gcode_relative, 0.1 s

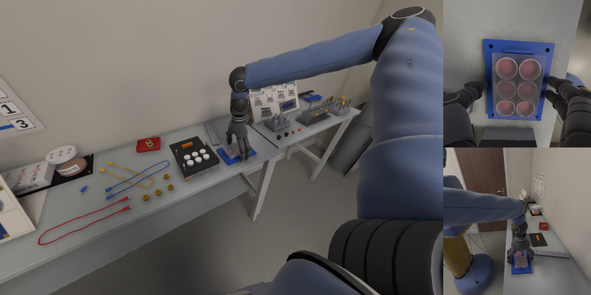R 674 -354 26, -1 -1 -100, -100 -9 1, 118, tips 0 -71 177, 15 69 178, -15 69 178. Base. Camera 133 -40 591, 69 -29 -66, -39 -92 0

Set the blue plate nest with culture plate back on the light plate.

G91 G1 X0.1 Y0.3 Z6.8 A0.0 B0.0 C0.0 S102.8
